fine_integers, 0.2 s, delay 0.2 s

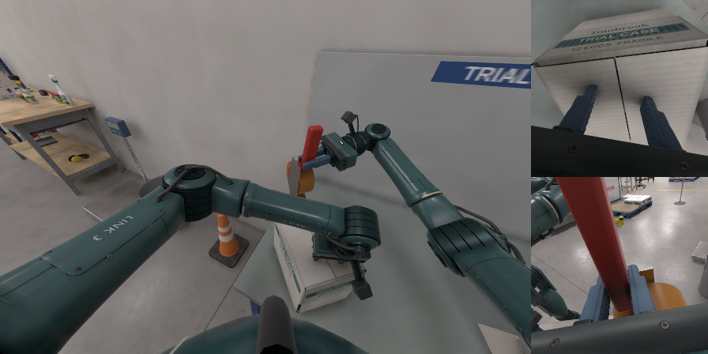R 532 -88 391, -26 93 -25, 95 30 10, 22. L 360 -153 202, 25 -2 -97, 8 100 0, 53. Base. Camera 114 4 662, 79 3 -62, 4 -100 0
53213,-8813,39135,-10877,-16070,-9675,2187,36048,-15321,20233,1173,28854,-182,5343,0,0,0

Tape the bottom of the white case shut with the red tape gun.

49793,-9888,38949,-10662,-16331,-10067,37,36163,-15205,19672,1132,28881,-140,5406,7,-2,-2
